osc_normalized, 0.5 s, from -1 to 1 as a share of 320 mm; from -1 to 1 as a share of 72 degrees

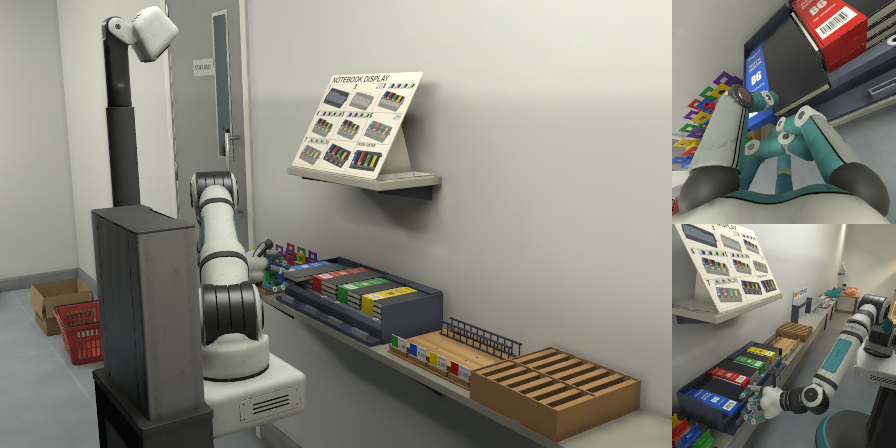R 517 622 95, 92 5 -38, -38 0 -92, 38, tips 0 -24 147, -15 4 116, 17 23 147, -17 23 147, 20 8 90. Base. Camera -465 -1173 637, 54 82 -19, 84 -55 -2

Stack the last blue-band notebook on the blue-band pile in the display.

[0.037, 0.049, 0.069, -0.010, 0.000, 0.054, 0.52, 0.000, 0.000, 0.000, 0.000, 0.000, 0.000, 0.000, 0.000, 0.000, 0.000, 0.000, 0.000, 0.000, 0.000, 0.000, 0.000, 0.000, 0.000]
